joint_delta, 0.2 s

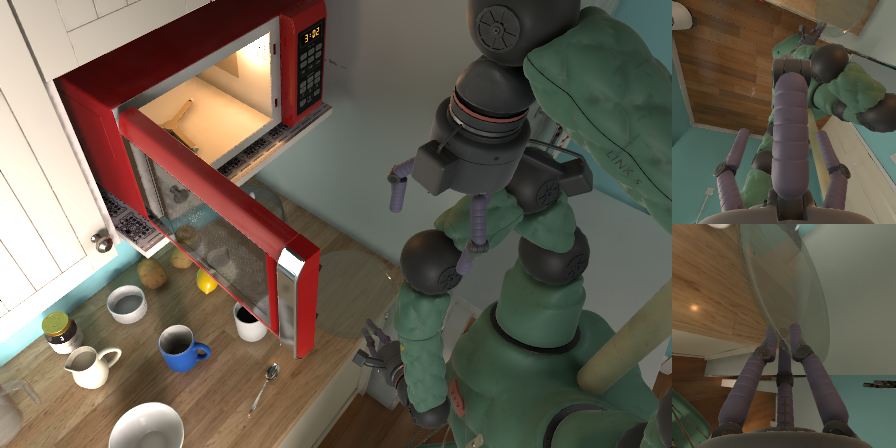R joints -15 33 81 78 -90 90 -84, 313 -244 140, 27 -90 -33, 9 -32 94, 16. L joints -51 25 -15 73 -14 112 47, 342 -29 769, 0 0 -100, 0 -100 0, 102. Torso joints 483. Camera 536 302 1190, -14 -63 -77, -99 14 6

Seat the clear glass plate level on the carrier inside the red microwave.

R443373474622540510465484 L500499500501500499500500
